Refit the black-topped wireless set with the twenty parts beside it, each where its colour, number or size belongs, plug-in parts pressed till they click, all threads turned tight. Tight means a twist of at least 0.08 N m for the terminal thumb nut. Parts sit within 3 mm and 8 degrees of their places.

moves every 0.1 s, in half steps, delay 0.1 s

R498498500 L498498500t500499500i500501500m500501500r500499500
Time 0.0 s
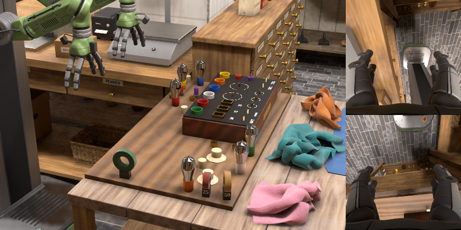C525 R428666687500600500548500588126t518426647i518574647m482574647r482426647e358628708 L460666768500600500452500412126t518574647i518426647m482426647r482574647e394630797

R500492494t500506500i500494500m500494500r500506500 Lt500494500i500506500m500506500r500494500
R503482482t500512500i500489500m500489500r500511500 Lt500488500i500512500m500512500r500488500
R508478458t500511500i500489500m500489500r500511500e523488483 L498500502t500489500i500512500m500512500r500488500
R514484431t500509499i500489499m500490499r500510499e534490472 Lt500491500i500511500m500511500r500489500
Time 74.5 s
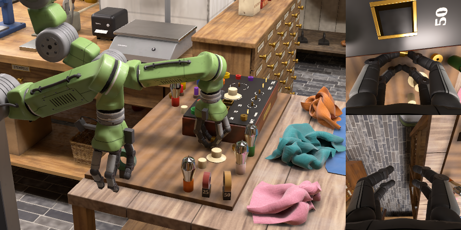C525 R469662521500600500538500592040t518472646i518528646m482528646r482472646e400623547 L532692623505599511588500453012t519514646i518486646m482492646r482503645e454638636

L494454500500498500500
L482426503500490500500t500494498i500508497m500510496r500491496
L468412506500476500500t500495499i500507498m500509497r500493497
L445412513500454500500t500494498i500508497m500510496r500491496
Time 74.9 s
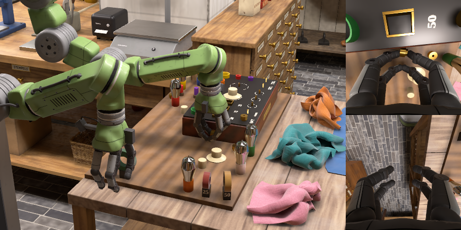C525 R469663521500600500538500592040t518472646i518528646m482528646r482472646e400623547 L531684623505599511590500455011t519514646i518486646m482492646r482503645e454635636

L427428522500434500500t500493497i500510496m500512494r500490495
L414450539500414502500t500492496i500512495m500513493r500488494
L413470555500402502500t500491496i500513495m500515493r500487493
L420490571500396504500
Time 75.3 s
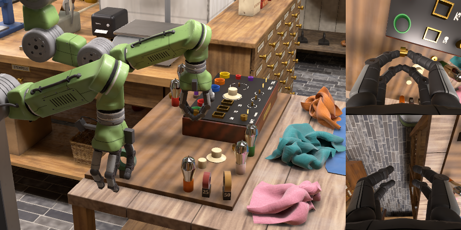C525 R469662521500600500538500592040t518472646i518528646m482528646r482472646e400623547 L515669629500599512600499506011t519514646i518486646m482493646r482504646e441626641

L431506584500396504500e450486535
L449528589500402502500e464510532
Re502500500 L465546588500414502500e474524529
L478564571500436502500
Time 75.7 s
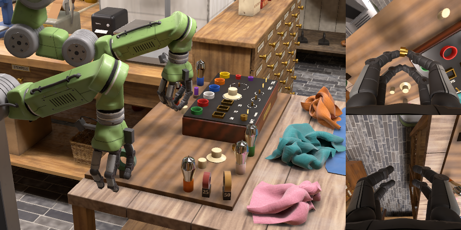C525 R469662521500600500538500592040t518472646i518528646m482528646r482472646e400623547 L502672645493599508572500569011t519514646i518486646m482493646r482503645e432627647

L487570549502460502500
L492564526502480500500t500492497i500512496m500513494r500488495
L495548510502492500500t500491497i500513495m500515494r500487494
L496524502
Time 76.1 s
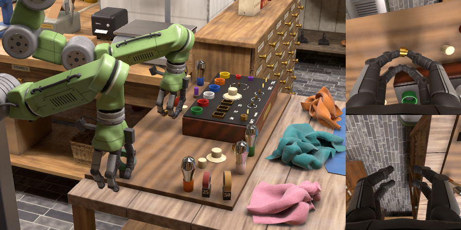C525 R469662521500600500538500592040t518472646i518528646m482528646r482472646e400623547 L500685654490599506552500586011t519514646i518486646m482493646r482504646e430634649

Lt500494498i500509497m500510496r500491496
L498498500t500497499i500505498m500506497r500495498
hold
hold
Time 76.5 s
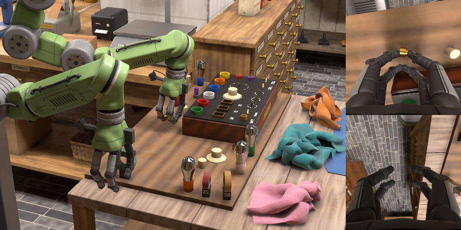C525 R469662521500600500538500592040t518472646i518528646m482528646r482472646e400623547 L500687654489599506551500586012t519514646i518486646m482492647r482504646e430634649

hold
hold
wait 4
L498506500
L498512500
